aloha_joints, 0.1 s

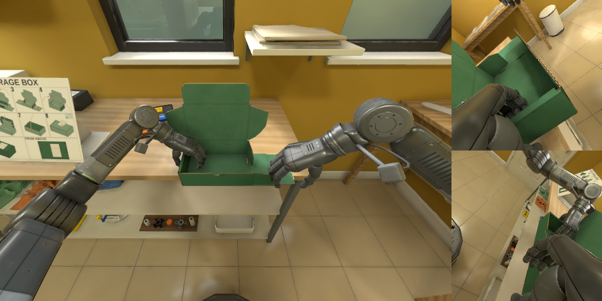R joints 72 56 -47 117 103 -81 -29, 408 -169 916, 4 0 -100, 8 100 0, 50, tips 15 14 124, 21 79 125, 4 79 125, -12 80 122, -27 82 109. L joints 69 30 -47 76 90 -86 -56, 556 130 816, 0 -2 -100, 1 100 -2, 48, tips 15 -14 125, 21 -77 124, 4 -78 124, -13 -81 122, -27 -82 110. Torso joints 190. Base. Head 0 35. Camera 154 -1 1277, 72 0 -69, 0 -100 0
[1.205, 0.525, -0.821, 1.320, 1.568, -1.499, -0.976, 0.50, 0.015, -0.014, 0.125, 0.021, -0.077, 0.124, 0.004, -0.078, 0.124, -0.013, -0.081, 0.122, -0.027, -0.082, 0.110, 1.265, 0.982, -0.827, 2.047, 1.793, -1.413, -0.506, 0.53, 0.015, 0.014, 0.124, 0.021, 0.079, 0.125, 0.004, 0.079, 0.125, -0.012, 0.080, 0.122, -0.027, 0.082, 0.109, 0.190, 0.000, 0.000, 0.000, 0.001, 0.612]

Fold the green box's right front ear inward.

[1.197, 0.522, -0.838, 1.314, 1.547, -1.497, -0.978, 0.54, 0.015, -0.014, 0.125, 0.021, -0.081, 0.126, 0.004, -0.081, 0.125, -0.013, -0.081, 0.122, -0.027, -0.082, 0.110, 1.255, 1.012, -0.815, 2.067, 1.826, -1.420, -0.481, 0.53, 0.015, 0.013, 0.124, 0.021, 0.080, 0.125, 0.004, 0.079, 0.125, -0.012, 0.080, 0.121, -0.027, 0.081, 0.109, 0.189, 0.000, 0.000, 0.000, 0.001, 0.612]
